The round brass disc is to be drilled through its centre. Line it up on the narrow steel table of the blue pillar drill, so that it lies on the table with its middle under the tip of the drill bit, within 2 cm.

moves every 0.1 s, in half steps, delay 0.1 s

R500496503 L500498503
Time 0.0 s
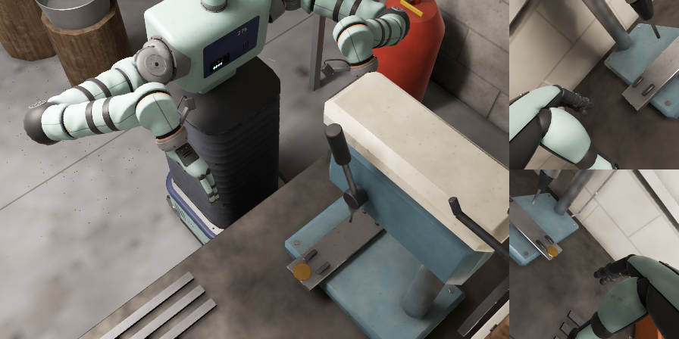C556 R461749407500600500564500423081t513490603i518589604m503590605e378732438 L559763461500600500436500577081t513510603i518411604m503410605e581756532

Rm500499500
Ri498500500m500484499
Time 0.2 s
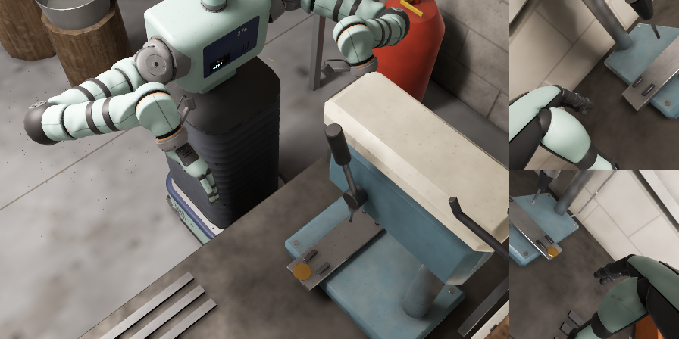C556 R461749407500600500564500423081t513490603i518589604m503590605e378732438 L559763461500600500436500577081t513510603i518411604m503410605e581756532

R499498504i496500500m500463488
Ri496500500m501453468
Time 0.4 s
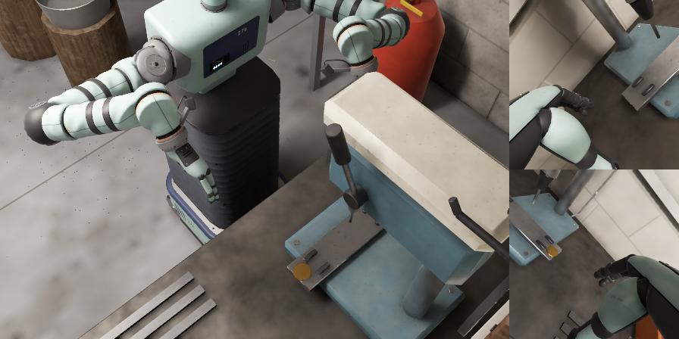C556 R461749407500600500564500423078t513490603i516589604m503571603e378732438 L559763460500600500436500577081t513510603i518411604m503410605e581756532

Ri497500500m502465463
Rm501485473
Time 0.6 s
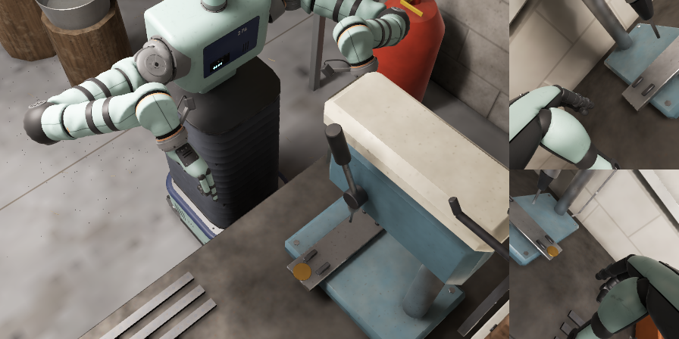C556 R461749407500600500564500423064t513490603i514589604m504544584e378732438 L559763461500600500436500577081t513510603i518411604m503410605e581756532

R500496503
Rm500499495
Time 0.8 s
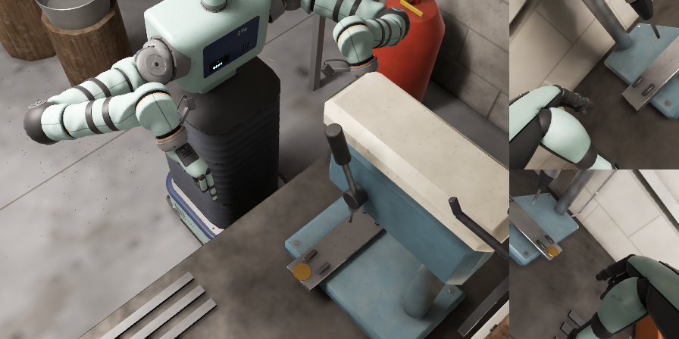C556 R461749407500600500564500423061t513490603i513589604m505537567e378732438 L559763461500600500436500577081t513510603i518411604m503410605e581756532

Rm500500496
R508506497501500499500t500506501i500495501 L499496504
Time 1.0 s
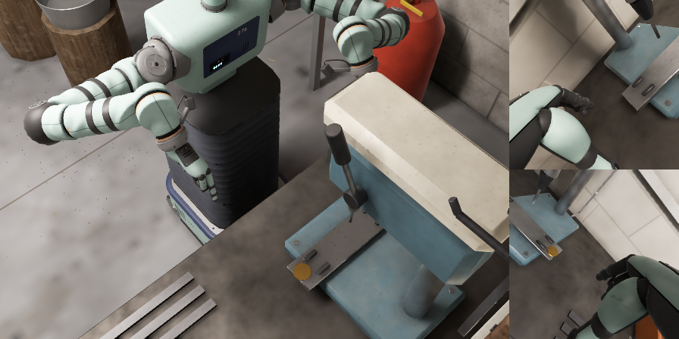C556 R461749407500600500564500423061t513489603i513589604m505537564e378732438 L559763461500600500436500577081t513510603i518411604m503410605e581756532

R522522485504500493500t500509500i500490498
R538538467507500490500t500512495i500488493
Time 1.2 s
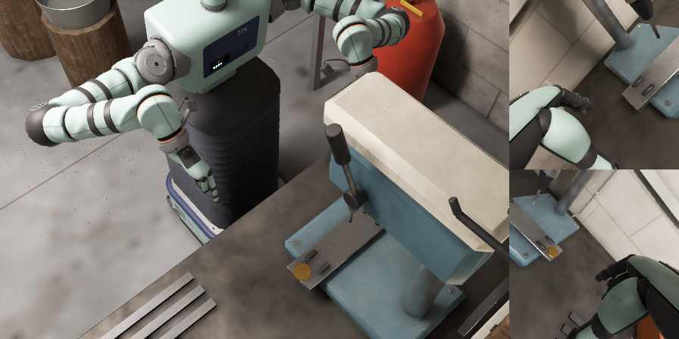C556 R464752405502600502564500423052t513495604i513583605m505537562e379734436 L559763461500600500436500577081t513510603i518411604m503410605e581756532

R553554456511500485500t500513488i500488487
R560562452512500484500t501511494i500494498 L501498501
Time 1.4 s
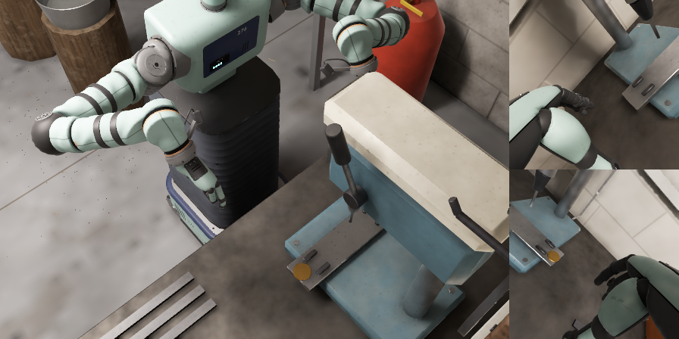C556 R470758400507600506564500423039t513504599i513573598m505537562e384740432 L559763461500600500436500577081t513510603i518411604m503410605e581756532

R563566452512498484500t500511499i500490499m500500498
R564566453512498484500t500501496i500499496m501500500
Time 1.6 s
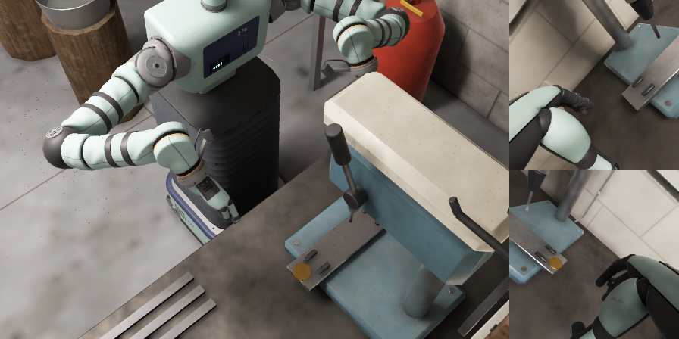C556 R475763396512599511564501423033t513508596i513572597m505537562e386744429 L559763460500600500436500577081t513510603i518411604m503410605e581756532

R563566455511500483500t499502498i500498499
R562568456511502483500t500509497i501492499m500500498
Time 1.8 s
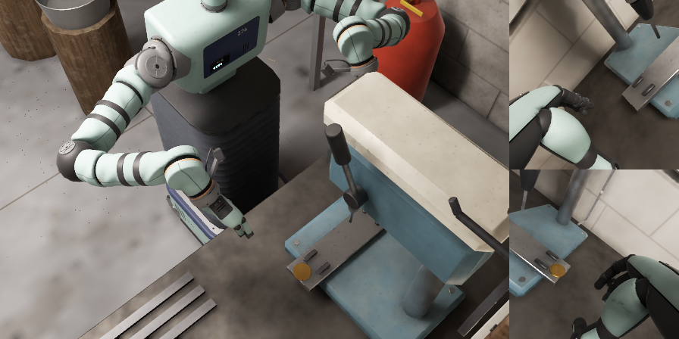C556 R484773389519597517565501424029t513511594i513568595m506537562e395755424 L559763461500600500436500577081t513510603i518411604m503410605e581756532

R563568457512500484500t500498497i500502497m500500501
R566568460513500482500t500501500i500498498m500499500
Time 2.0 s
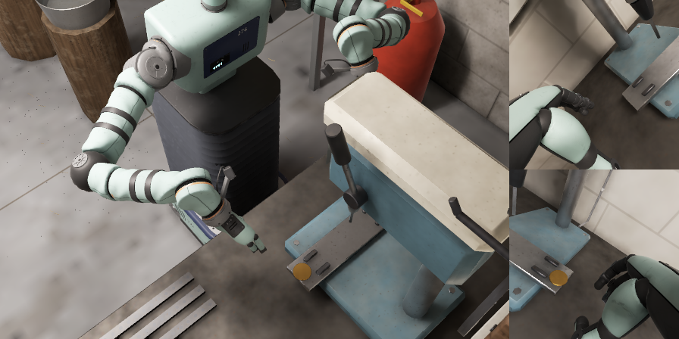C556 R492781384525594522565501424023t513515594i514564595m505537561e401762422 L559763461500600500436500577081t513510603i518411604m503410605e581756532

R568570461511500483500t501507499i501492496m500500498
R559564467509500484500t500498499i500502500m500500501
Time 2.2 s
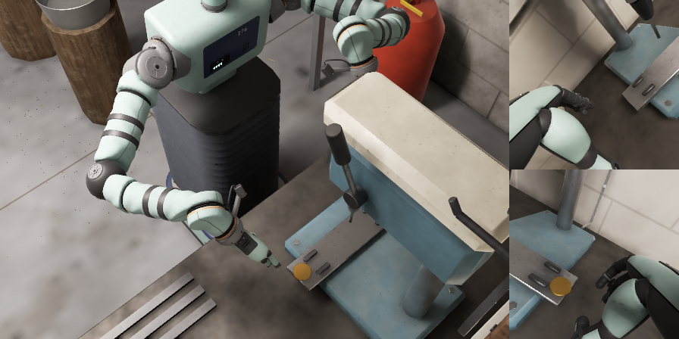C556 R497787381529592526565501424025t513513593i513565593m505536562e405765422 L559763461500600500436500577081t513510603i518411604m503410605e581756532

R548552476508502485500t500494498i499507499
R536536484504502490500
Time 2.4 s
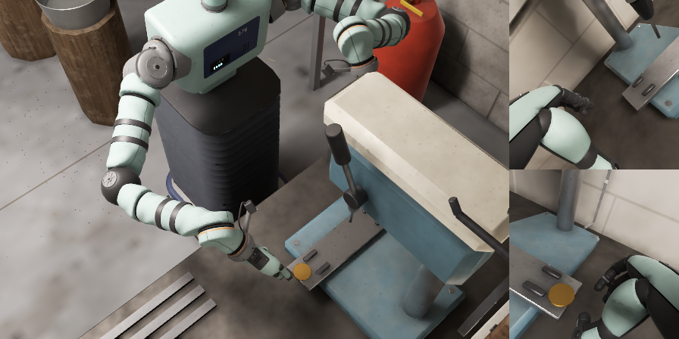C556 R504794378534589530565501424022t513515593i514564593m505537561e412771421 L559763460500600500436500577081t513510603i518411604m503410605e581756532

R524522492503500494500
R513512498501500496500
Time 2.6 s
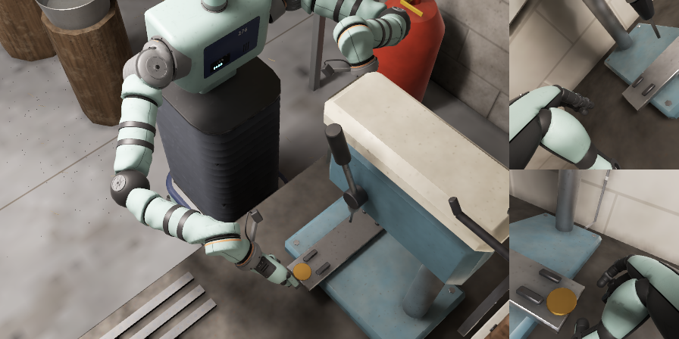C556 R508798376537587532565500424031t513510592i513569592m505537562e416775422 L559763461500600500436500577081t513510603i518411604m503410605e581756532

hold
hold
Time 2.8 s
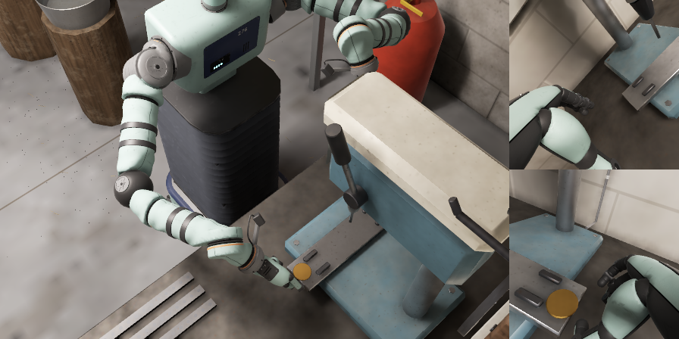C556 R509799376538587532565500424032t513509592i513570592m505537563e418776422 L559763461500600500436500577081t513510603i518411604m503410605e581756532

hold
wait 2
R499492504
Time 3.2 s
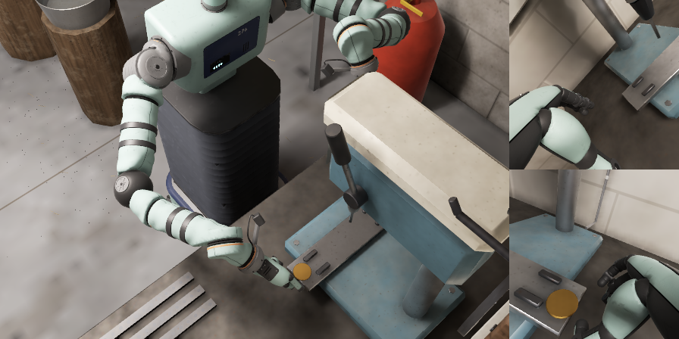C556 R509799376538587532565500424032t513509592i513570592m505537563e418776422 L559763461500600500436500577081t513510603i518411604m503410605e581756532

hold
hold
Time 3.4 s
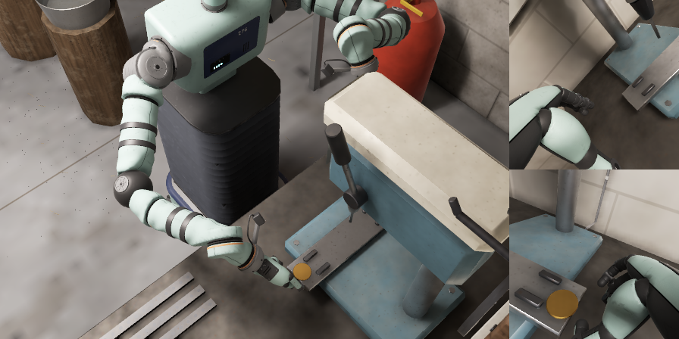C556 R509799376538587532565500424032t513509592i513570592m505537563e418776422 L559763461500600500436500577081t513510603i518411604m503410605e581756532

hold
R515512511
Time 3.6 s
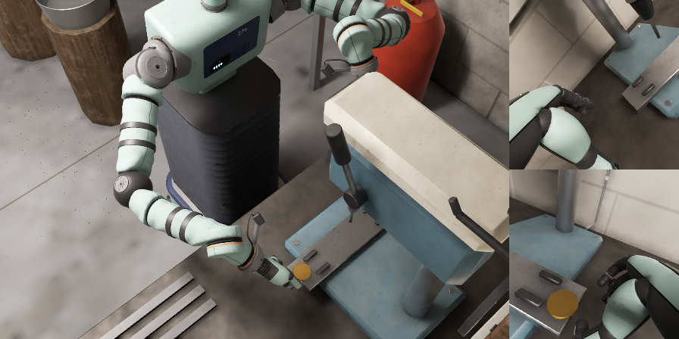C556 R509799376538587532565500424032t513509592i513570592m505537563e417776422 L559763461500600500436500577081t513510603i518411604m503410605e581756532

R529528518
R533532520
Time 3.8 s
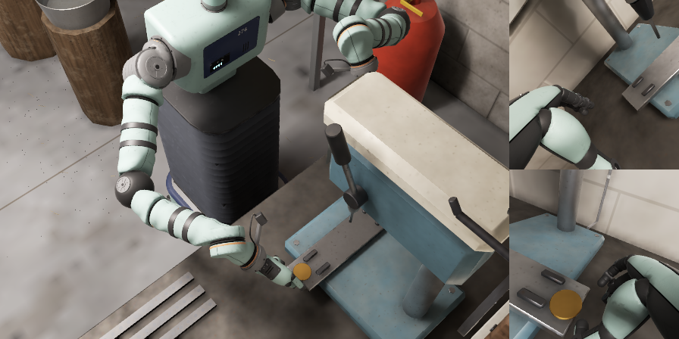C556 R512802377538587532565500424032t513509592i513570592m505537563e419778422 L559763461500600500436500577081t513510603i518411604m503410605e581756532

R531530520501500501500
R522524517
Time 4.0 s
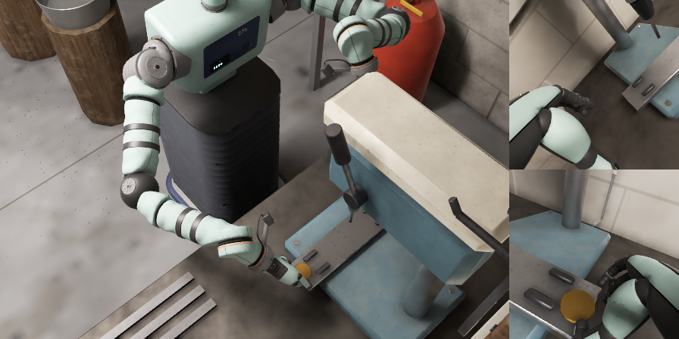C556 R515805379538587532565500424032t513509592i513570592m505537563e421779423 L559763461500600500436500577081t513510603i518411604m503410605e581756532

R513514512
R505508507
